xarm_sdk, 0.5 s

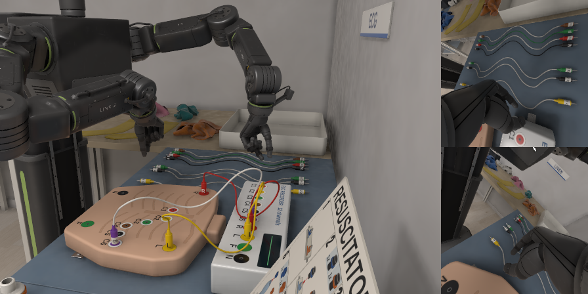R 292 -25 134, -1 0 -100, -40 92 1, 10, tips 13 24 105, 13 55 105, 5 37 62, -9 34 55, -18 33 50. L 567 125 119, 44 -16 -89, 80 -37 46, 10, tips 13 -23 104, 13 -55 105, 6 -36 63, -9 -34 55, -18 -33 50. Base. Camera 883 -740 431, -44 85 -30, 89 46 0
right.set_servo_cartesian([292.3, -25.1, 134.5, 179.5, -0.7, -156.6])
right.set_gripper_position(102)
right.move_thumb(12.6, 23.8, 104.7)
right.move_index(12.8, 55.1, 105.2)
right.move_middle(5.1, 36.9, 62.3)
right.move_ring(-8.6, 34.0, 55.4)
right.move_little(-18.3, 32.6, 50.3)
left.set_servo_cartesian([566.6, 125.0, 119.3, 152.4, -2.0, 66.2])
left.set_gripper_position(104)
left.move_thumb(12.6, -23.2, 104.4)
left.move_index(12.7, -55.0, 104.9)
left.move_middle(5.7, -36.4, 62.6)
left.move_ring(-8.6, -34.0, 55.3)
left.move_little(-17.9, -32.5, 49.8)
base.move(0.0, 0.0, 0.0)

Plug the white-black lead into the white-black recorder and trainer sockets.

right.set_servo_cartesian([241.0, 110.1, 100.4, 180.1, -27.5, -157.5])
right.move_thumb(12.5, 24.0, 104.7)
right.move_index(12.7, 55.3, 105.2)
right.move_middle(5.1, 37.0, 62.5)
right.move_ring(-8.6, 34.1, 55.0)
right.move_little(-18.0, 32.6, 49.9)
left.set_servo_cartesian([589.9, 222.6, 93.6, 165.3, -30.8, 35.4])
left.move_thumb(12.4, -22.5, 104.4)
left.move_index(12.7, -54.8, 104.9)
left.move_middle(5.6, -36.5, 62.0)
left.move_ring(-8.7, -34.1, 55.5)
left.move_little(-17.5, -32.6, 49.8)
base.move(0.0, 0.1, 0.0)
